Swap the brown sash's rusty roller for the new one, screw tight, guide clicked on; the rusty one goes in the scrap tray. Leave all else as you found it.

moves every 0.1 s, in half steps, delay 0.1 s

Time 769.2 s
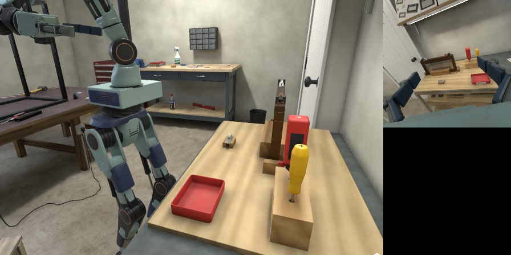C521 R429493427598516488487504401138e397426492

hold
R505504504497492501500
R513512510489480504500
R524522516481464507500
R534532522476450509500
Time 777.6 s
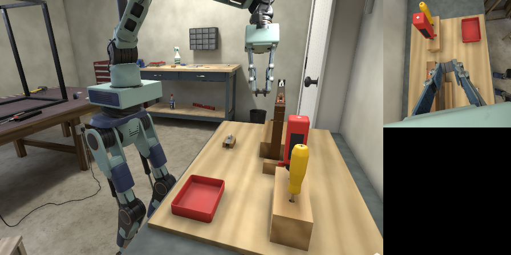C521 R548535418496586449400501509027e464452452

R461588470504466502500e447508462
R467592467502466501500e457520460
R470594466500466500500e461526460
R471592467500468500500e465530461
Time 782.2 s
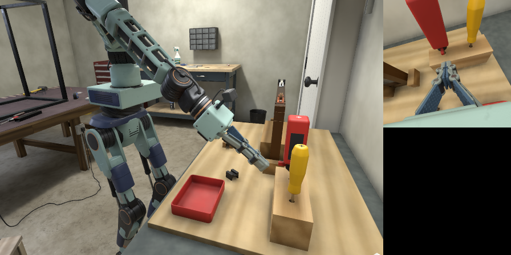C521 R542571374572564474467500406000e433471429

R527494495500504500500
R530494497500504500500
R525496494
R520498494
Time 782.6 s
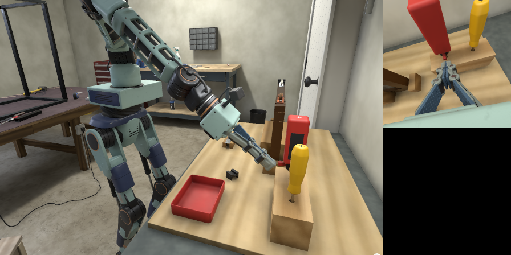C521 R547570373572564473465500406000e439471430

R518500495
R513500495
R504500500
hold
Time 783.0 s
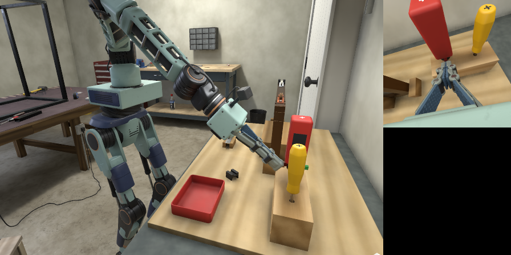C521 R550570372571564473465500407000e443471430

hold
R497500501
R492500503500500500540
R492496503500500500540
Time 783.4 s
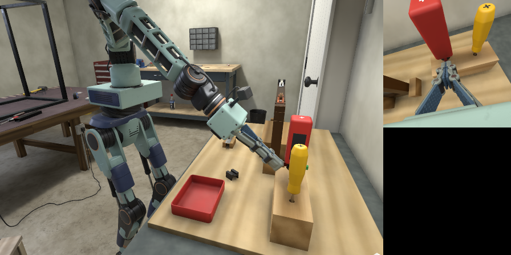C521 R550570372572564473464500407000e441471430

R496494503500500500540
R500496500500500500540
R500498500500500500540
R500498500500500500535
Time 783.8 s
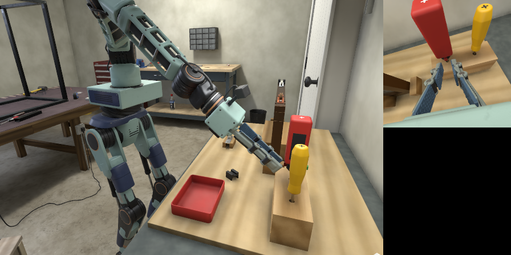C521 R549569372571564473464500407038e441470430

hold
hold
hold
R511488494499502497500
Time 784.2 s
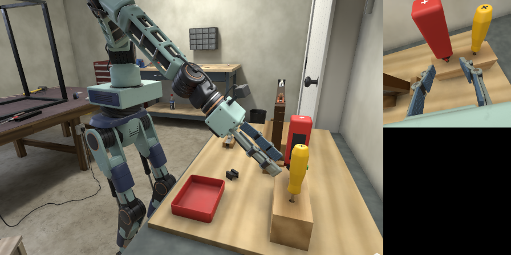C521 R549569372571564473464500407066e441470430

R526476488499504497500
R534468485499504497500
R540464486497504496500
R534470485499506497500
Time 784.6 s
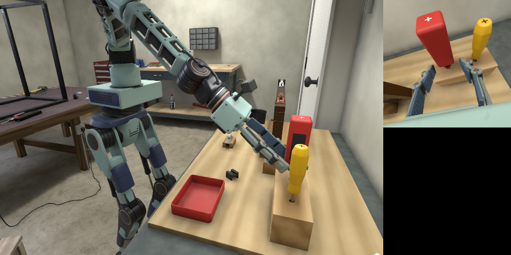C521 R555564370572563471462500407066e447468433

R526476488499504497500
R513486495
hold
hold
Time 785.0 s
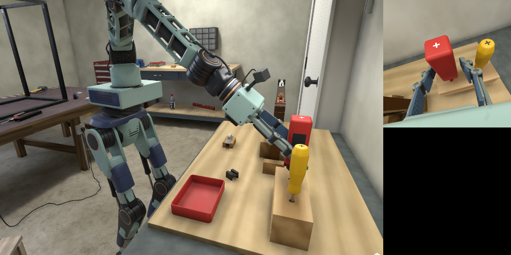C521 R559559368572562469460500408066e451466435

R500502500500502500469
hold
hold
hold
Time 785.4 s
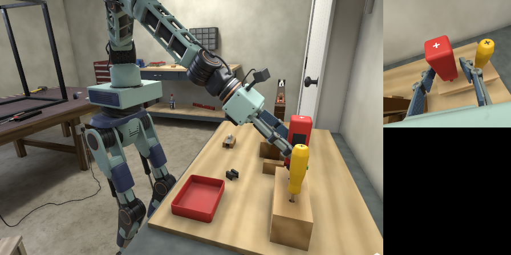C521 R559560368572562468459500409066e451467435

hold
hold
hold
hold
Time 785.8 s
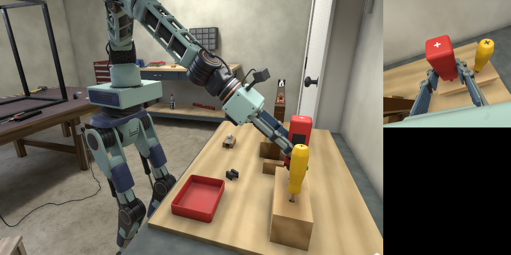C521 R559560368572561468459500409042e451467435

hold
hold
R500480500500504500490
R499458502498510499500
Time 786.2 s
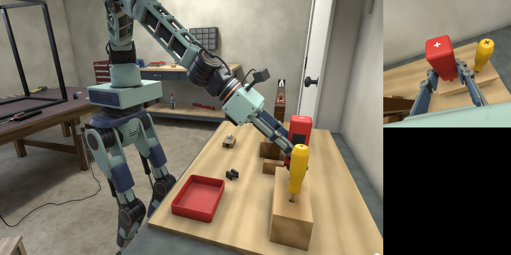C521 R559560368572562468459500409042e451466435

R499432502496516498500
R498422504496520498500
R498418504498522499500
R502418510498520499500
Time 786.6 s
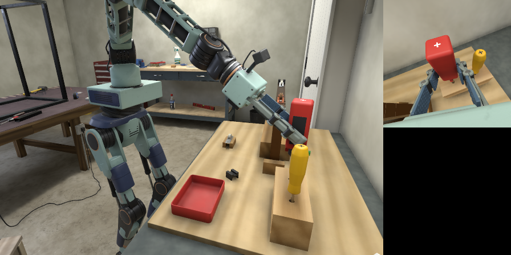C521 R559548368569561460450499414041e450458440

R505416527498514499500
R507414541498508499500
R507412552
R510408558
